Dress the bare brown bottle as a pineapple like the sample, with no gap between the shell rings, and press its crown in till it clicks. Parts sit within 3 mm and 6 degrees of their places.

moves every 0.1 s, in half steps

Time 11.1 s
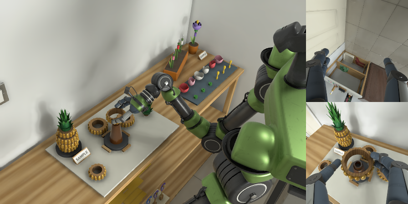C542 R481742499425566511515500599073t500453645i512540646m488547647e587761489 L419771323455588484582533453126t500575645i512426647m488426647e510743362

R503520501
R506540501
R506566501
R506582501
R504596500
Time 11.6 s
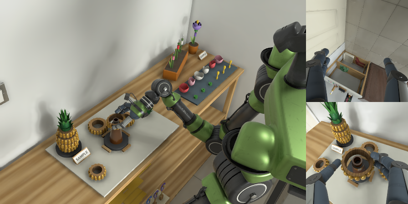C542 R481752499425566511515500599073t500453645i512540646m488547647e592763487 L419771323455588484582533453126t500575645i512426647m488426647e510743362

R503602501
R503600501
R503592501
R503578501
R504566500
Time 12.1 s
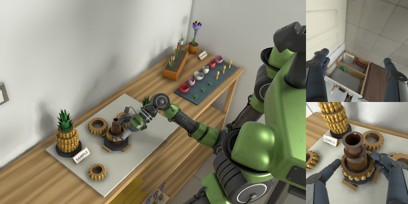C542 R481769499425566511515500599073t500453645i512540646m488547647e600766484 L419771323455588484582533453126t500575645i512426647m488426647e510743362

R504550500
R503538501
R503522501
hold
hold
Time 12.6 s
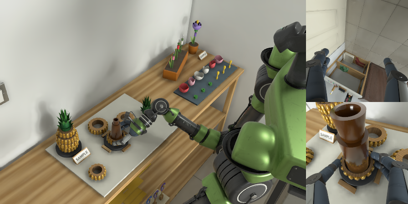C542 R481776499425565511515500599073t500453645i512540646m488547647e603766483 L419771323455588484582533453126t500575645i512426647m488426647e510743362

L501498502
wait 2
Rt500507500i500496500m500491500
R503502501t500501500i500500501m500500501
Rt500499500i500502500m500502500
R504496500t500497500i500503500m500503500
R512478500t500496500i500505500m500503500
R514452501498498497500t500492500i500514500m500507500
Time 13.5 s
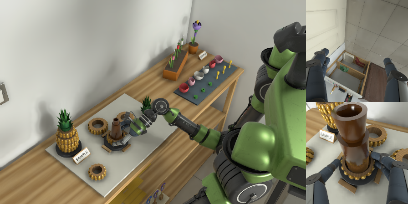C542 R481775499425565511515500599079t500450645i512542646m488550647e603766483 L419771323455588484582533453126t500575645i512426647m488426647e510743362

R497424507497498495500t500485500i500522500m500515500
R467406515496496493500t500484500i500522500m500517499
R435406528496496490500m500511499
R414416544495496489500i500506500
R404440562496494490500m500501500
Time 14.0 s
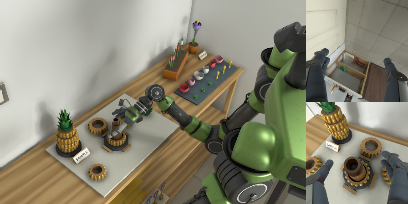C542 R474760502428569508512501599117t500432645i512567646m488566646e589762489 L419771323455588484582533453126t500575645i512426647m488426647e510743362

R405468575498492492500
R419508583501490497500
R436540579503490501500
R461560562
R479564541504496502500
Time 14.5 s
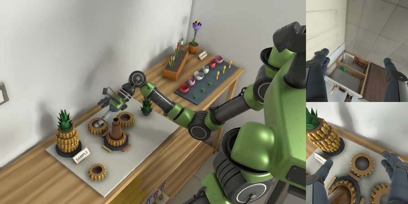C542 R459761517430571504507501600118t500432645i512567646m488567647e573752499 L419771324455588484582533453126t500575645i512426647m488426647e510743362

R492546521
hold
R502510503
hold
hold
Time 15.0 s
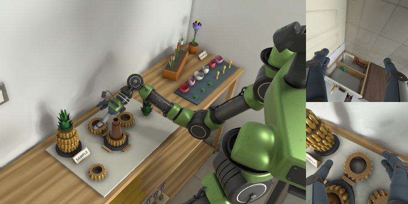C542 R457767519430571504506500600118t500432645i512567646m488567647e573752499 L419771323455588484582533453126t500575645i512426647m488426647e510743361

hold
hold
R506520501t500506500i500494500m500495500
R507542500
R508560502t500506500m500495500
R506562501t500505500i500495500m500495500
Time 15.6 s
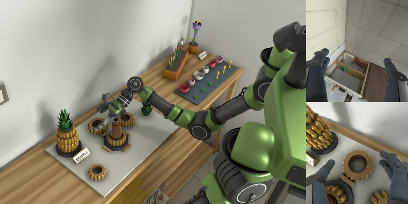C542 R458772519430571504506500600107t500438645i512561646m488562647e574753499 L419771323455588484582533453126t500575645i512426647m488426647e510743361

R506552501t500506500i500495500m500495500
R503538501t500506500i500494500m500495500
R503522501t500506500i500494500m500495500
Rt500506500i500494500m500495500
Rt500506500i500494500m500495500
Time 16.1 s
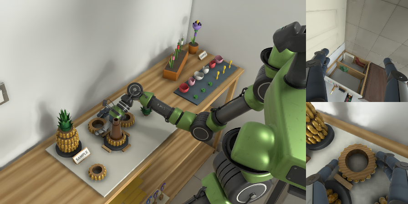C542 R458780519430571504506500600093t500445645i512554646m488556647e576754498 L419771323455588484582533453126t500575645i512426647m488426647e510743361

Rt500501500i500494500m500495500
Ri500499500m500495500
R503496501t500506501i500496501m500497501
R503482501t500513501i500492501m500494501
R503462501t500518500i500488501m500491501
R503432501m500489500
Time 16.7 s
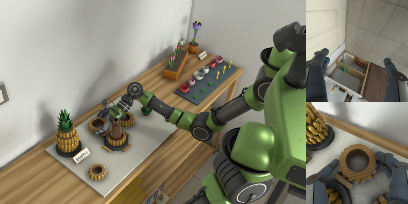C542 R458778519430571504506500600087t500448646i512553647m488553647e576754498 L419771323455588484582533453126t500575645i512426647m488426647e510743362

R506408499497500499500i500487500
R513388494t500514500m500488500
R520376487498500497500i500494500m500483500
R533372477
R544374468
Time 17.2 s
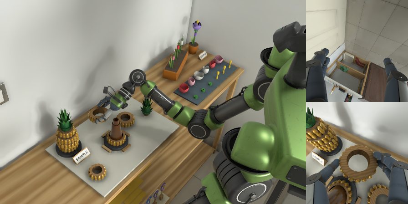C542 R460758518431572504506501600083t500451645i512547647m488554647e573752500 L419771323455588484582533453126t500575645i512426647m488426647e510743361

R559386454
R570402443501500502500
R580432432
R582462428
R573492436501498502500
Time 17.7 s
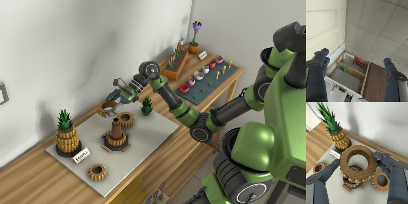C542 R472741508430572504506500600083t500451645i512547647m488554646e576755496 L419771323455588484582533453126t500575645i512426647m488426647e510743361

R560508449
R538512467499498503500
R523508484
hold
R504500500500500500500
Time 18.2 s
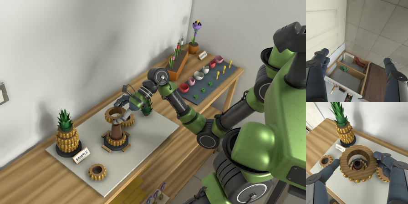C542 R481742500429571504506500600083t500451645i512547647m488554646e582759492 L419771323455588484582533453126t500575645i512426647m488426647e510743362

hold
R503498501
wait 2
R505520497
R506542494
R506570494
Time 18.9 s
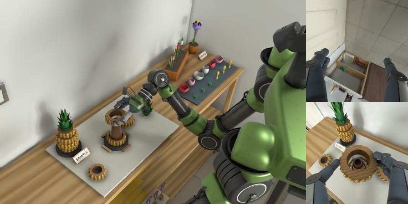C542 R481746499430571504506500600083t500451645i512547647m488554646e584760491 L419771323455588484582533453126t500575645i512426647m488426647e510743362

R502584496
R503592498
R503592501
R503584501
R504572502
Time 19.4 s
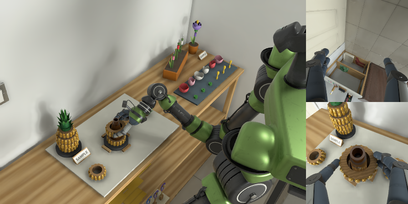C542 R481763499430571504505500600083t500451645i512547647m488554646e592763488 L419771323455588484582533453126t500575645i512426647m488426647e510743362

R503556501
R503540501
R504524500
R504512500
hold
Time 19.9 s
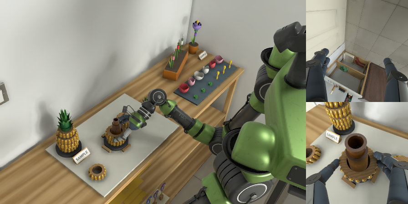C542 R481769499429570505506499600083t500451645i512547647m488554647e596764486 L419771323455588484582533453126t500575645i512426647m488426647e510743362

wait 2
R503504501t500506500i500497500m500492501
R503502501t500501500i500500501m500500501
Rt500498500i500502500m500502500
R506498501t500497500i500503500m500502500
R525482506496500498500t500496500i500504500m500503500
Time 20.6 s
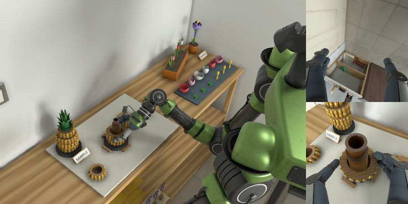C542 R481769499429570505506499600087t500449645i512549646m488557647e596764486 L419771323455588484582533453126t500575645i512426647m488426647e510743362

R546462514496502493500t500491500i500511500m500507500
R567448541495506484500t500487500i500518500m500512500
R576446573495510477500i500513500m500507500
R562458608496514470500t500493500m500501500
R540474630495518465500i500501500
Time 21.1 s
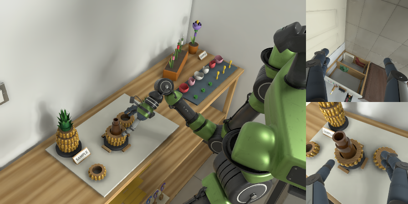C542 R492761508437577505510501600113t500436646i512565647m488566647e595764490 L419771323455588484582533453126t500575645i512426647m488426647e510743362

R504494636496520463500
R477512630496520463500
R468534600497516469500
R472546569498512478500
R484540538
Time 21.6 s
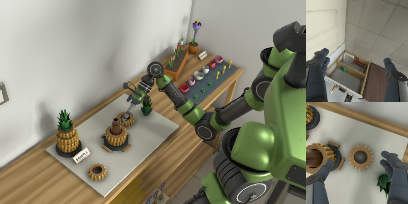C542 R490765530457590509521500598113t500434646i512565647m488564647e582756502 L419771324455588484582533453126t500575645i512426647m488426647e510743362

hold
hold
hold
hold
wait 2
R504522500t500505500i500495500m500496500
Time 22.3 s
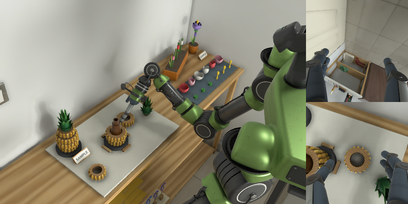C542 R489768533459591510523500597113t500434646i512565647m488564647e581756503 L419771323455588484582533453126t500575645i512426647m488426647e510743361

R504546500
R504562500i500495500m500496500
R503564501t500504500i500495500m500496500
R503552501t500504500i500495500m500496500
R503538501t500505500i500495500m500496500
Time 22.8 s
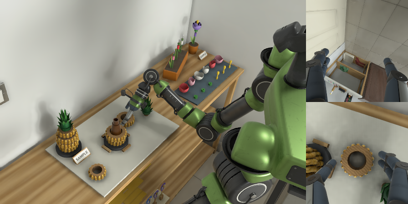C542 R489777533459591510523500597101t500440646i512559647m488559647e584758501 L419771323455588484582533453126t500575645i512426647m488426647e510743361

R504522500t500505500i500495500m500496500
Rt500505500i500495500m500496500
R503504501t500505500i500495500m500496500
Rt500505500i500495500m500496500
Rt500505500i500495500m500496500
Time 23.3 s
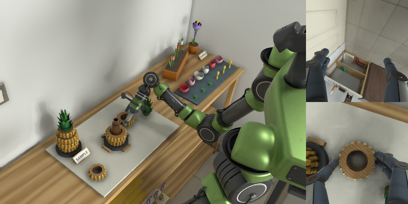C542 R489781533459591510523500597086t500448646i512551647m488552647e585758500 L419771323455588484582533453126t500575645i512426647m488426647e510743361

R503496501t500499500i500495500m500496500
R503480501t500499500i500499500m500496500
R503460501m500495500
R502430499500502500500i500501500
R500404496498504501500t500501500i500499500m500499500
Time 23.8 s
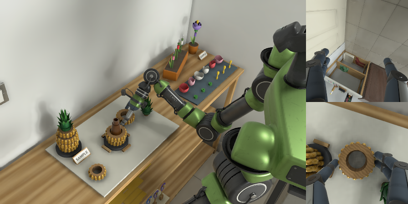C542 R489774532459591510523500597085t500447645i512550646m488548647e584757501 L419771323455588484582533453126t500575645i512426647m488426647e510743361

R496384486497508502500t500507500i500495500m500497500
R490372473497512502500t500513500i500490500m500492500
R486372455497514502500t500515500i500488500m500490500
R480376437497514502500m500489500
R477390418497512502500t500515500i500487500m500487500
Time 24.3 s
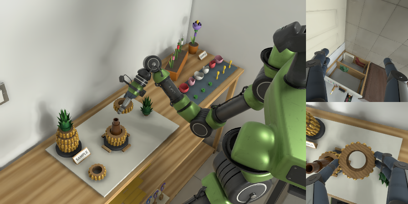C542 R487753527459590511530502595082t500449645i512549646m488548647e576753502 L419771323455588484582533453126t500575645i512426647m488426647e510743362

R474408401498512501500
R476438388502512499500
R478468384503512498500
R484492397503510498500
R487506419
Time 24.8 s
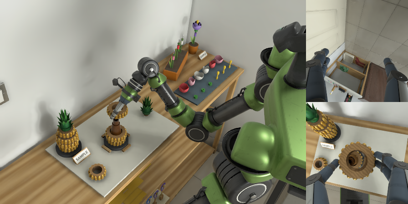C542 R481741506460590516538501593082t500449645i512548646m488548647e569751494 L419771323455588484582533453126t500575645i512426647m488426647e510743362

R494508448502504499500
R498506473
hold
hold
hold
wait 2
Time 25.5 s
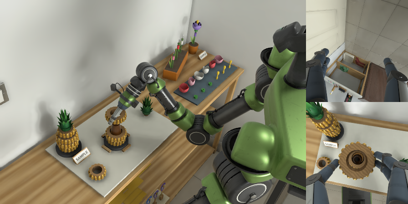C542 R480742500461591517539500592082t500449645i512548646m488548647e569752491 L419771323455588484582533453126t500575645i512426647m488426647e510743362

R504516500
R504534500
R504554500
R503564501
R503570501
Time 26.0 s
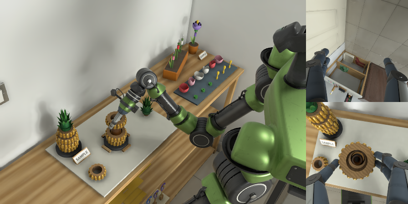C542 R480749499461591517539500592082t500449645i512548646m488548647e573754490 L419771323455588484582533453126t500575645i512426647m488426647e510743362

R503568501
R503562501
R503552501
R503540501
R503528501
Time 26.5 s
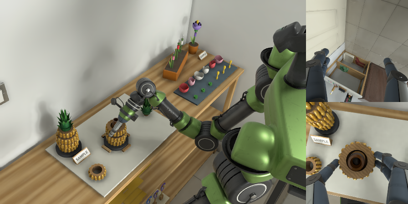C542 R480762499461591517539500592082t500449645i512548646m488548647e579758488 L419771323455588484582533453126t500575645i512426647m488426647e510743362

R503516501
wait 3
Rt500507500i500494500m500494500
R503498501t500499500i500500501m500500501
Rt500498500i500502500m500502500
R504492500t500498500i500503500m500503500
R514476492t500497500i500504500m500504500
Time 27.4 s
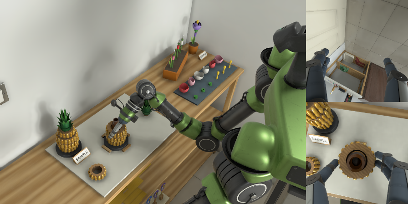C542 R480763499461591517539499592086t500447645i512550647m488550647e580758488 L419771323455588484582533453126t500575645i512426647m488426647e510743362

R527456479t500493500i500508500m500508500
R535444450
R539442422
R523458396
R502476381500498500500
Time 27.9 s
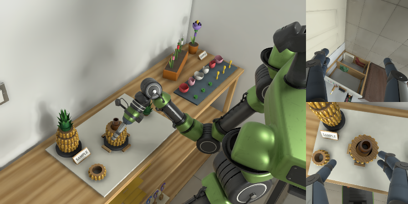C542 R486754489461590517539500592100t500440645i512558647m488557647e580759484 L419771323455588484582533453126t500575645i512426647m488426647e510743362

R474498378500496500500
R452512380500494500500
R433524388500492500500
R423534395498490501500
R422544405498490501500
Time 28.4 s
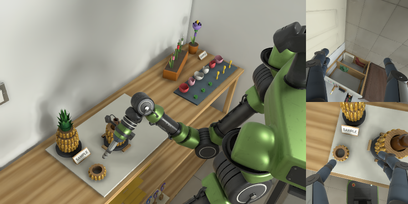C542 R478756468461591516537499593100t500440645i512558647m488558647e575756476 L419771323455588484582533453126t500575645i512426647m488426647e510743362

R426552419498490501500
R443558439
R461558460
R480542479
R492524491
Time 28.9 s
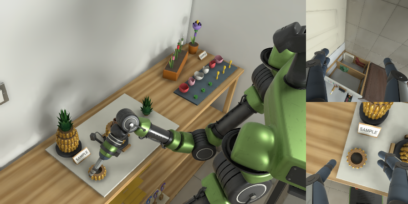C542 R465767454460591514532499595100t500440645i512558647m488558647e571754472 L419771323455588484582533453126t500575645i512426647m488426647e510743362

hold
hold
hold
hold
hold
R502520503t500505500i500496500m500497499
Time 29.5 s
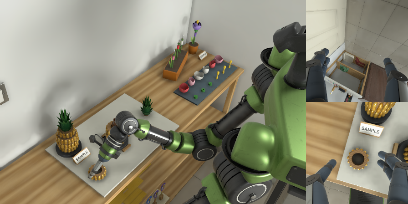C542 R465768454460591514532500595100t500440645i512558647m488558647e571754471 L419771323455588484582533453126t500575645i512426647m488426647e510743362

R503542505
R503558505t500506500i500495500m500496500
R504560502t500506500i500495500m500495500
R503550501t500506500i500495500m500494500
R503538501t500506500i500495500
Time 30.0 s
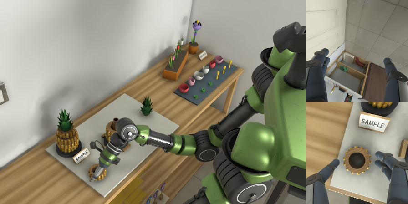C542 R465779454460591514532500595084t500449645i512551647m488550646e574756472 L419771323455588484582533453126t500575645i512426647m488426647e510743362

R503522501t500505500i500495500m500495500
Rt500506500i500495500m500495500
Rt500505500i500495500m500495500
Rt500505500i500495500m500495500
Rt500505500i500495500m500495500
